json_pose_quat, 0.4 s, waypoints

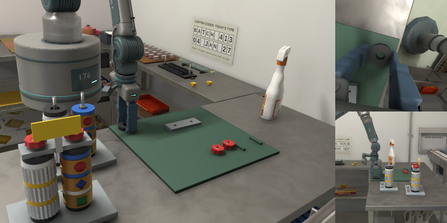R 477 -138 24, -9 4 -99, -90 42 10, 53. Camera 1083 -844 477, -48 78 -41, 83 55 7
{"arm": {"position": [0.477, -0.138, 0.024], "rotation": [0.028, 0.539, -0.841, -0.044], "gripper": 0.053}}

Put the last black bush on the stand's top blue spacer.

{"arm": {"position": [0.478, -0.143, 0.053], "rotation": [0.029, 0.539, -0.841, -0.045], "gripper": 0.039}}
